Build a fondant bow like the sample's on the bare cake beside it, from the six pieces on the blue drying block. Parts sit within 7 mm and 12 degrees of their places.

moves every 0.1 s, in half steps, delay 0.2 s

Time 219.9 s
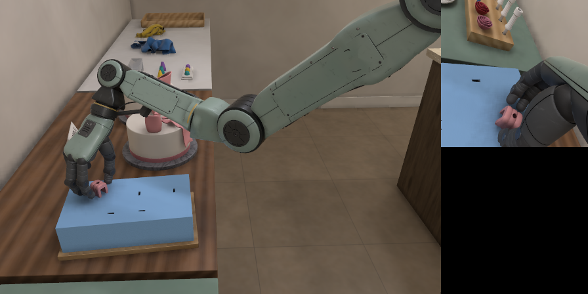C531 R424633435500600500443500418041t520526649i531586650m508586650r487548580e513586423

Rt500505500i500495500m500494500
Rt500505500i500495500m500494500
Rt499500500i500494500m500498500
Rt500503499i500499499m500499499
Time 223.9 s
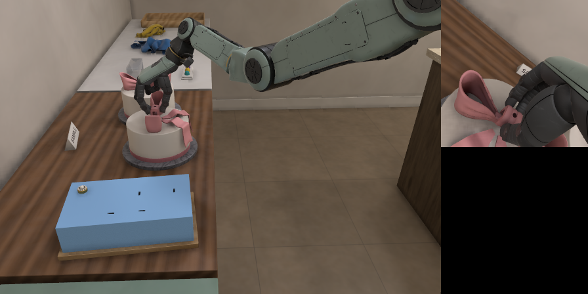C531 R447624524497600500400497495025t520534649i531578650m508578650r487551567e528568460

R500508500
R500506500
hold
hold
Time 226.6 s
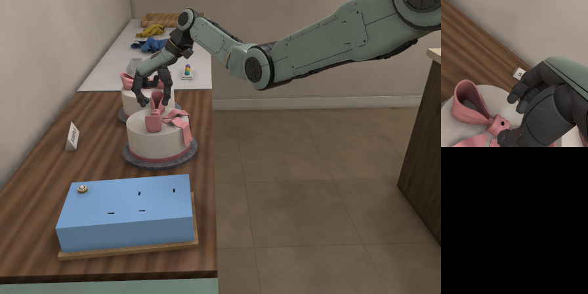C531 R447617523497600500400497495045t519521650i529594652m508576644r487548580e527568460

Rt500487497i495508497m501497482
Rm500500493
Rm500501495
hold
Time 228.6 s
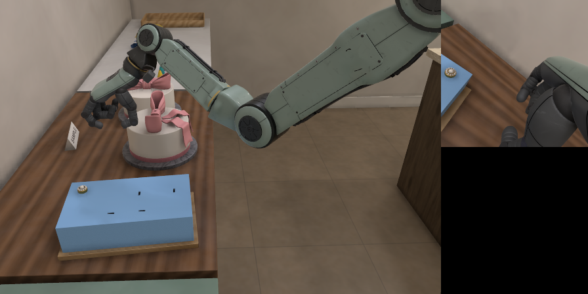C531 R425616469496600500400496491024t522526629i522587631m508553589r487548580e521591428

R466538411499498501500t500501500
R465540416t500501500i500499500
R470544425500498503500t500503500i500498499m500500499r500500499
R480542447t500501500i500499500m500500501r500501500
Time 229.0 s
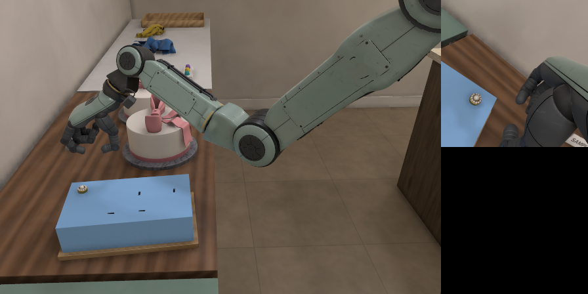C531 R418623451496600500401496489022t522527629i523583631m508553589r487548580e521594420

R490536469i500499500m500500501
R495520488t500502499i500497499m500500499r500500499
Rt500501500i500501500m501500500r500499500
Ri500501500
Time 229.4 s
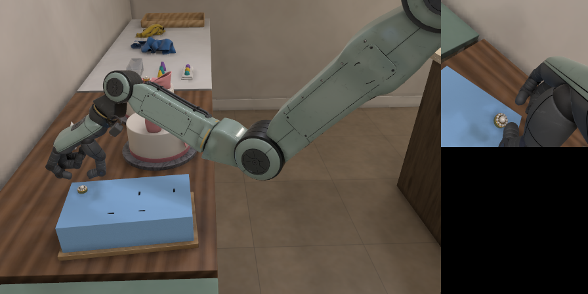C531 R413632439495600500401495488020t522529629i523582630m508553590r487549580e521596413

Rm500500501r500500501
R500502500
R500512500
R501522501
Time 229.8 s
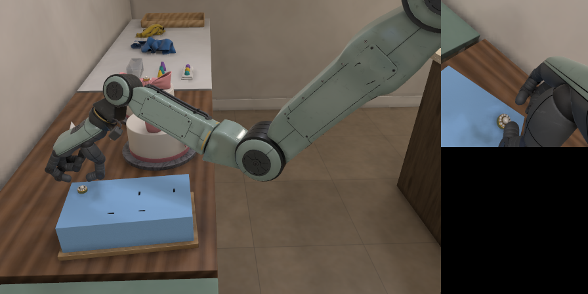C531 R412633439495600500401495488018t522530629i523582630m508553590r487548580e521597413

R501526501
R500528500
R501524499
R501516499
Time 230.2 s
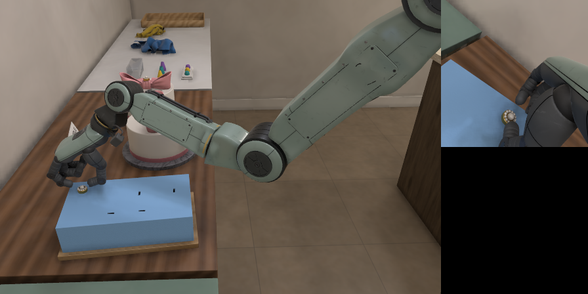C531 R412639439495600500401495488018t522530629i523582630m508553590r487548580e522597413

R500508500
R500504500
hold
hold
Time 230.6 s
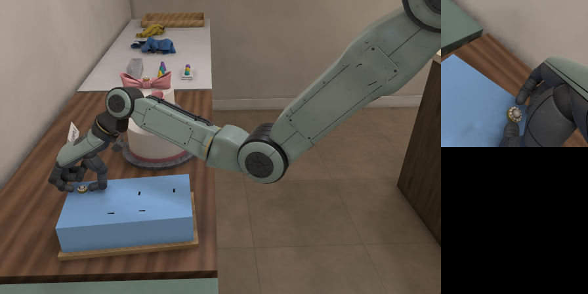C531 R413641439495600500401495488018t522530628i523582630m508553590r487548580e522597413

Rt500503500i500497500
Rt500504500i500495500
Rt500504501
Rt500503501i500495501
Ri500495501
Rt500502500i500495500
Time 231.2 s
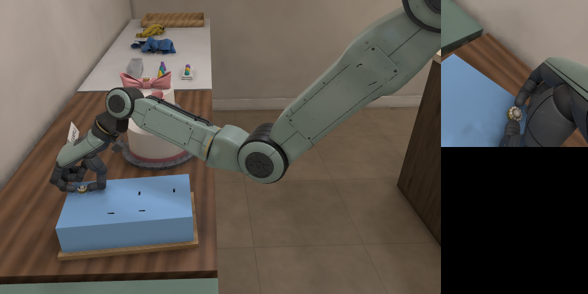C531 R413641439495600500401495488013t522533628i523578630m508553590r487548580e522597413

Rt500503500i501494500
Rt500501499i500498498m500500499r500500499
Rt501504498i501496497m500500496r500500497
Rt501506497i501494496r500500496
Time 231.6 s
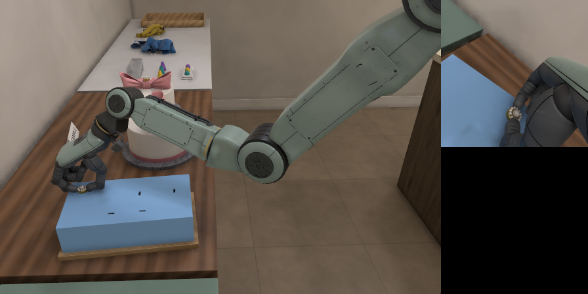C531 R412640438495600500401495488009t522535629i524573631m508553590r487548580e522597413

Rm500500496r500500496
Rt500506498i501493497m500500496r500500497
R499498501m500500496r500500497
R499492501m500500496r500500497
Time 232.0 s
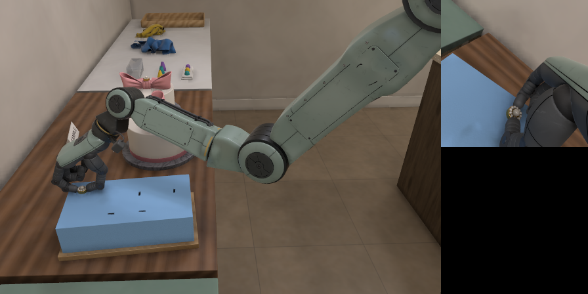C531 R413641438495600500401495488008t523536628i524573630m508553585r487548575e522598412

R500484500m500500496r500501497
R500482500m500500496r500501497
R501480501
R502474504m500501497r500501497
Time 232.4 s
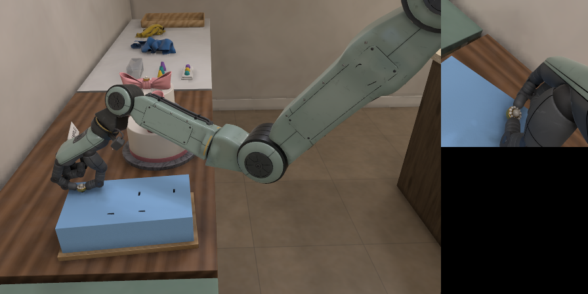C531 R412638439495600500401495488007t522536628i524573630m508553579r487549571e522597413

R507468519
R517460544
R525456568499502499500r500502499
R532460584
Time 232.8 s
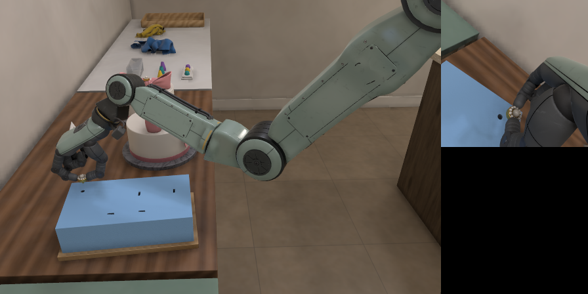C531 R414632442495600500401495488008t522536628i524573630m508554576r487550568e522597414

R537464591500502500500
R537470594500504500500
R537474594
R538478595501502499500
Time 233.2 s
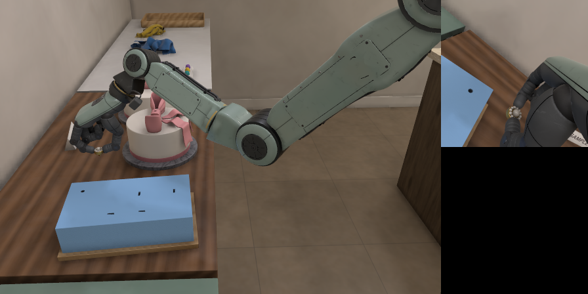C531 R421623461495600499401495490008t522536628i524573630m508554576r487552567e522594423

R537478597501504499500
R537482597
R537484594500502500500
R537486597500504500500
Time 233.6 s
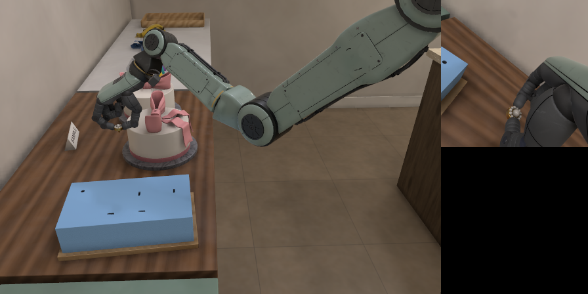C531 R430618482495600500400495492008t522536628i524573630m508554576r487552567e524589434

R537488597
R539492598500504500500
R538498595
R538506593503504500500
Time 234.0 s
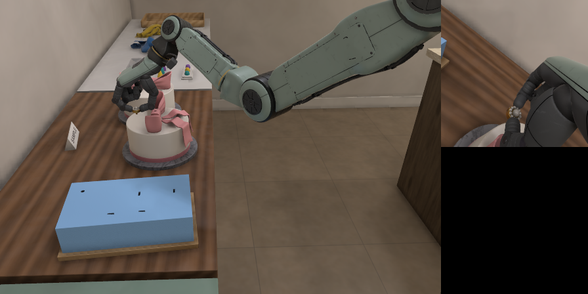C531 R438616504495600499400495494008t522536628i524573630m508554576r487552567e525581446

R529514576
R519522548
R510520525
R503510508
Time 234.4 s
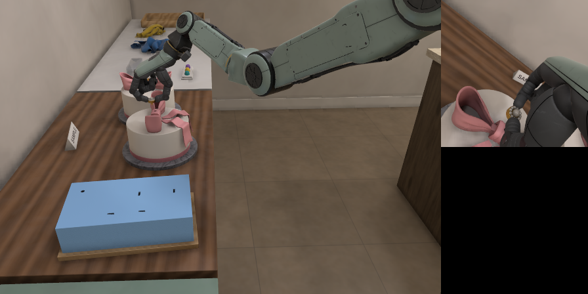C531 R446618522495600499400495496008t522536628i524573630m508554576r487552567e528571458

hold
hold
hold
hold
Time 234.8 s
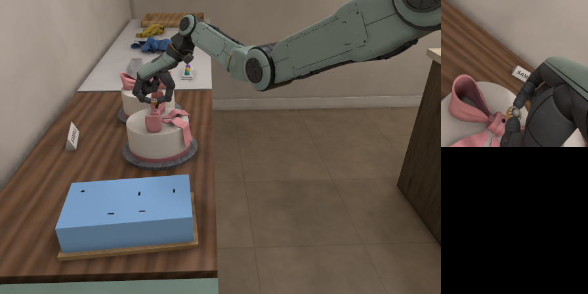C531 R447620524495600500400495497008t522536628i524573630m508554576r487552567e528568460

R500508500501502501500
R500514500
R500516500
R500516500
R500514500
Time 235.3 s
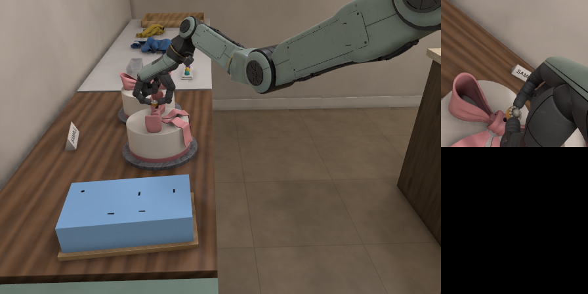C531 R447622525495600501400495497008t522536628i524573630m508554576r487552567e528570459

R500512500
R501508499
R501508499
R500508500
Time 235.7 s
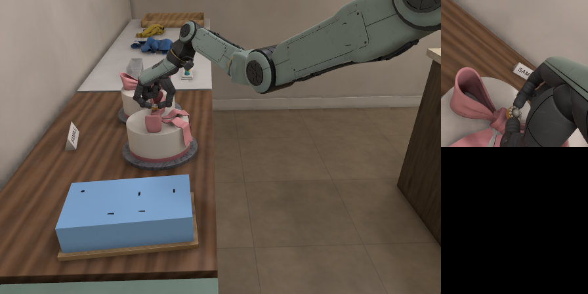C531 R446625525495600501400495497008t522536628i524573630m508554576r487552567e528570459

R500506500
Rt501507497i501493498
hold
hold
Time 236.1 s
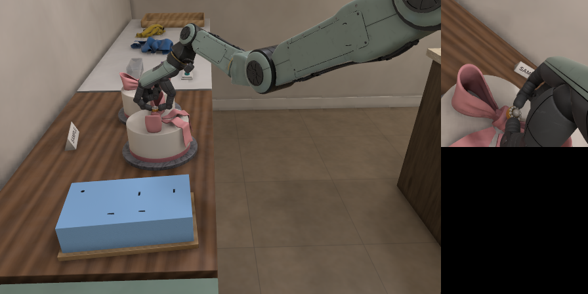C531 R447627525495600501400495497008t522536628i524573630m508554576r487552567e529570459

hold
Rt500503499i501497499
R500502500t499500500i500499500
Rt500499500i500501500
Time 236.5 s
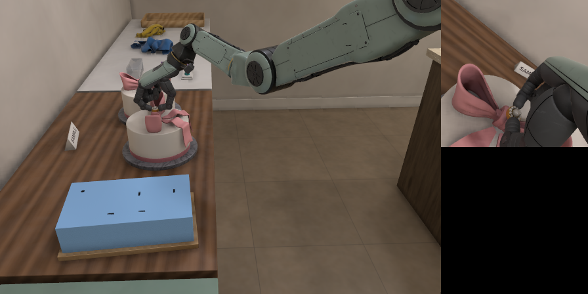C531 R447626525495600501400495497008t523536628i524573631m508554576r487552567e529570459

hold
R500500500t500499500i500501500
R500496500t500498500i500501500
R500486500t500494500i499505500m500500501r500500501
R500472500t500491500i499510499m500499506r500498505
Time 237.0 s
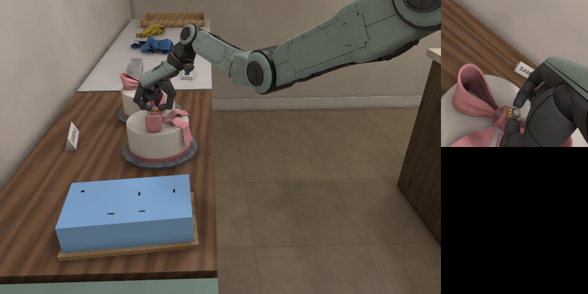C531 R447626525495600501400495497010t522535629i524575631m508554576r487552567e529570459

R501456499t500490500i499511499m500498509r500499506
R504446496t498491505i498511501m500499509r500499506
R513438485t496491511i498509507m500500507r500499506
R525434474t496491515i498508512r500498505
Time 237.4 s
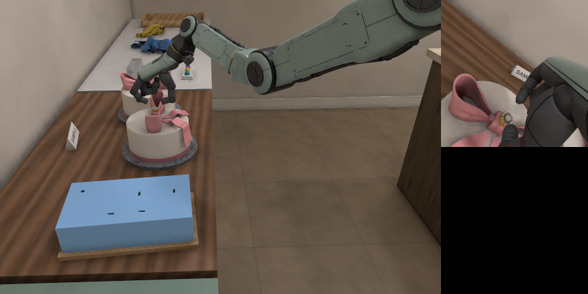C531 R447619524494600501400494497026t522524629i523586630m508552583r487551573e529570459

R536436465t499491514i498510516m500500502r500498504
R544440456t502493509i499504511m500500501r500499502
R549446450t502497503i500503505
R552452447t502500501
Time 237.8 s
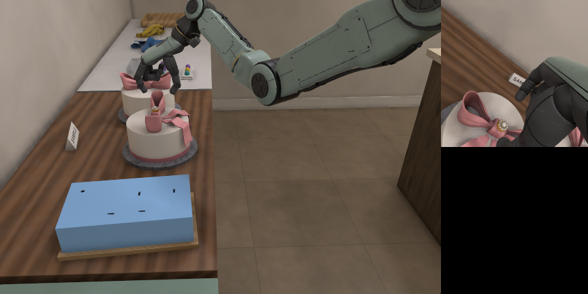C531 R454603517494600502400494498047t519511648i519601649m508552589r487548579e533578455

R548462452m500500501
R539476462
R524488476t498500499
R509498490
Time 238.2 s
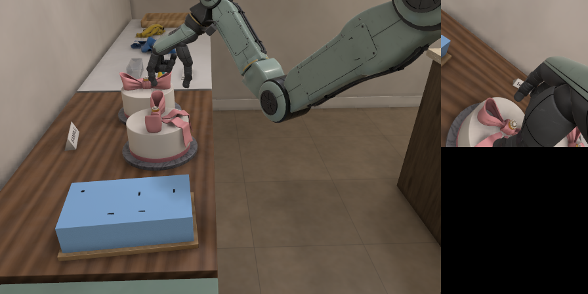C531 R464595507494600502400494498047t521511649i520601650m508552589r487548579e536584451

Rt499500500
hold
hold
hold
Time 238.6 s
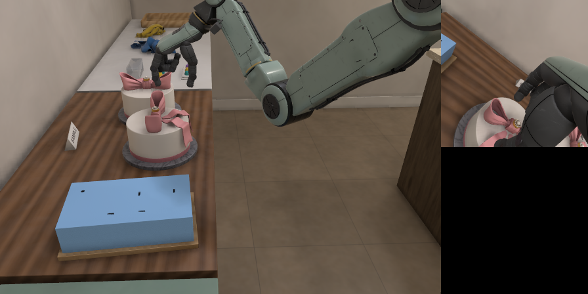C531 R466594505494600501400494497047t520511648i520601650m508552590r487548579e538586450

hold
hold
hold
hold
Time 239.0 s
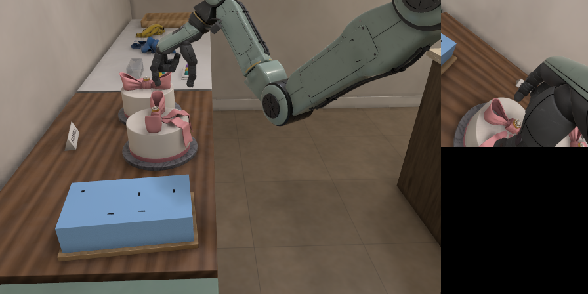C531 R466594505495600501400495497047t520511649i520601650m508552590r487548579e538586450

hold
hold
hold
hold
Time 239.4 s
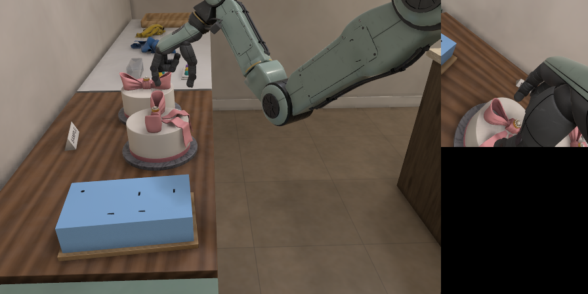C531 R466594505495600501400495497047t520511649i520601650m508552590r487548579e538586450

done
